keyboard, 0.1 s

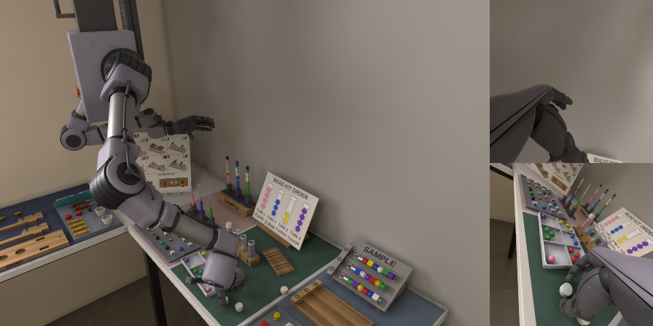R -81 780 771, 0 100 0, 14 0 99, 17, tips 15 24 124, 22 68 125, 5 43 74, -11 40 66, -27 38 60. L -196 456 1386, 75 22 -62, -65 37 -66, 96, tips 15 12 123, 26 -105 124, 5 -106 125, -16 -106 121, -40 -102 103. Base. Camera 1560, -1 41 91, 100 3 0

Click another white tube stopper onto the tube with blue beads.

R> x2 thumb 0 3 0 index 0 -3 0
